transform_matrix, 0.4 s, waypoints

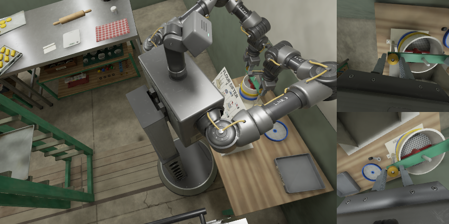R 503 -72 209, 0 0 -100, 46 89 0, 36. L 547 92 208, 0 0 -100, -41 -91 0, 36. Base. Camera -109 -432 1154, 10 48 -87, 87 -46 -15
right matrix: -0.887 0.463 -0.002 0.503 0.463 0.887 0.004 -0.072 0.003 0.003 -1.000 0.209; gripper: 0.036
left matrix: 0.911 -0.412 0.000 0.547 -0.412 -0.911 0.003 0.092 -0.001 -0.003 -1.000 0.208; gripper: 0.036
base: 0.000 0.000 0.000

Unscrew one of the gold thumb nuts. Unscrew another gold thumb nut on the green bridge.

right matrix: -0.140 0.990 0.002 0.503 0.990 0.140 0.004 -0.072 0.004 0.003 -1.000 0.209
left matrix: 0.198 -0.980 0.001 0.547 -0.980 -0.198 0.001 0.091 -0.001 -0.001 -1.000 0.208
